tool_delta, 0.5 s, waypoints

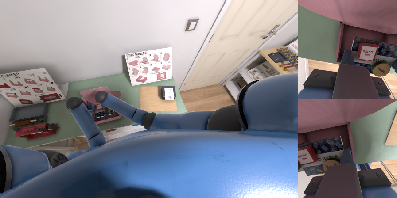R -273 747 290, -1 99 12, 97 -2 25, 0. L -424 745 250, -4 99 12, 97 0 26, 0. Base. Camera 1668, 0 90 43, 100 0 0

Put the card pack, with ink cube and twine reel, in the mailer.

R500485497503501500500 L500493499499500500501 B500500500
